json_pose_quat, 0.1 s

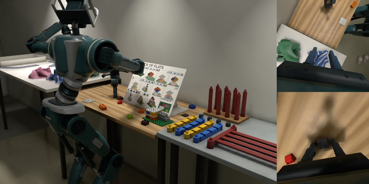R 392 124 25, 0 0 -100, 70 72 0, 53. L 285 501 322, 9 -33 -94, -97 -24 -1, 40. Base. Camera -785 -1367 584, 66 70 -28, 73 -69 -1
{"right": {"position": [0.392, 0.124, 0.025], "rotation": [0.000, 0.375, 0.927, 0.000], "gripper": 0.053}, "left": {"position": [0.285, 0.501, 0.322], "rotation": [0.105, 0.776, -0.606, 0.139], "gripper": 0.040}, "base": [0.000, 0.000, 0.000]}

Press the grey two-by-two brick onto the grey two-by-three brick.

{"right": {"position": [0.392, 0.124, 0.018], "rotation": [0.001, 0.375, 0.927, 0.001]}}
